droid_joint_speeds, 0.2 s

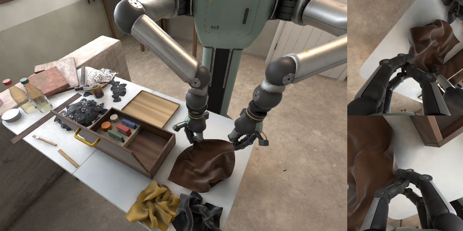R joints 102 16 -122 98 -60 8 -51, 512 -74 68, 0 1 -100, -75 -66 -1, 0, tips 0 1 141, 23 -8 141, 0 14 149, -23 -12 141. L joints 96 30 -104 100 -68 3 -87, 547 88 129, 8 -17 -98, 38 -91 18, 0, tips 0 2 144, 23 11 141, 0 -11 150, -23 10 141. Torso joints 685. Base. Camera 978 -32 729, -65 -18 -74, -22 97 -4

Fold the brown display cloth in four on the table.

[0.10, 0.16, 0.11, 0.29, -0.05, -0.07, 0.27, 1.00, 0.000, -0.015, 0.012, 0.000, 0.009, 0.006, 0.000, 0.011, 0.009, 0.000, 0.014, 0.006, 0.06, 0.11, 0.08, 0.09, -0.05, 0.10, 0.07, 1.00, 0.000, 0.021, 0.014, 0.000, -0.008, 0.003, 0.000, -0.011, 0.007, 0.000, -0.011, 0.005, 0.000, 0.000, 0.000, 0.00]
